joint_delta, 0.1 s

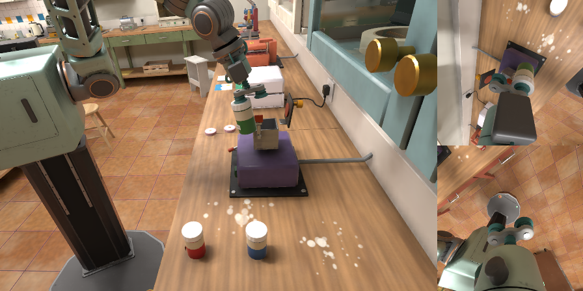R joints 160 -7 67 81 66 -74 135, 383 67 451, 0 3 -100, 72 -70 -2, 40. L joints 154 -4 -58 116 -24 -25 -58, 415 561 295, 23 32 -92, -36 -85 -39, 0. Torso joints 690. Camera 909 287 533, -80 29 -53, 39 91 -9

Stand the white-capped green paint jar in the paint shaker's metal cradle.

R500500499500500500500500 L512526462469523451540500
